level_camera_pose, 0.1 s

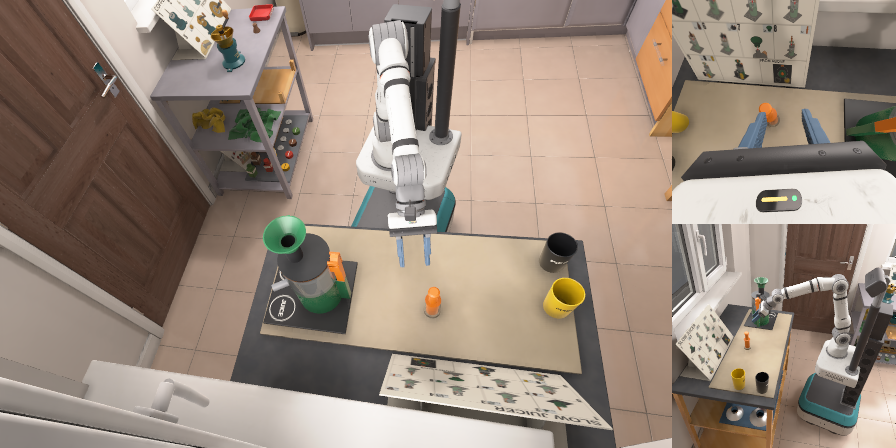R 49 920 469, 0 75 -66, -100 -1 -1, 50. Camera 1153, -13 83 54, 99 16 0
R512730367500575434400499499050

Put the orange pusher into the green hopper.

R520739363504575434400499493050
